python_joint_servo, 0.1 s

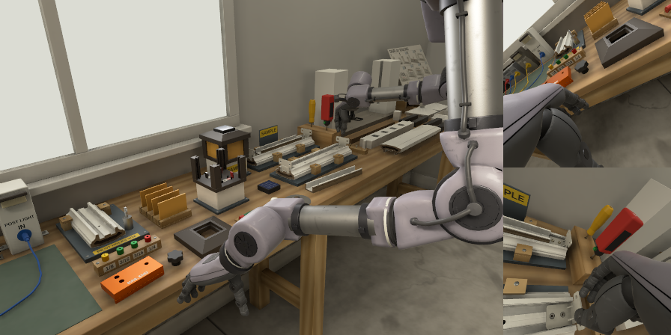R joints -6 34 88 3 -60 59, 423 -560 853, 0 1 -100, 65 -76 0, 17, tips 15 31 124, 22 63 126, 5 63 125, -11 40 66, -27 37 59. L joints -19 14 95 13 -38 2, 356 355 745, 0 0 -100, -100 0 0, 96, tips 15 12 123, 26 -105 124, 5 -106 125, -16 -106 122, -40 -102 103. Torso joints 548. Base. Camera -19 795 1264, 50 -78 -37, -85 -53 -4
right.servo_j([-0.111, 0.594, 1.540, 0.053, -1.043, 1.034])
right.gripper.move(0.017)
right.move_thumb(0.015, 0.031, 0.124)
right.move_index(0.022, 0.063, 0.126)
right.move_middle(0.005, 0.063, 0.125)
right.move_ring(-0.011, 0.040, 0.066)
right.move_little(-0.027, 0.037, 0.059)
left.servo_j([-0.336, 0.246, 1.654, 0.221, -0.670, 0.033])
left.gripper.move(0.096)
left.move_thumb(0.015, 0.012, 0.123)
left.move_index(0.026, -0.105, 0.124)
left.move_middle(0.005, -0.106, 0.125)
left.move_ring(-0.016, -0.106, 0.122)
left.move_little(-0.040, -0.102, 0.103)
torso.move(0.548)
base.move(0.000, 0.000, 0.000)

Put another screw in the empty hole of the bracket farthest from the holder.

right.servo_j([-0.102, 0.626, 1.440, 0.019, -1.040, 1.183])
left.servo_j([-0.335, 0.248, 1.654, 0.220, -0.670, 0.034])
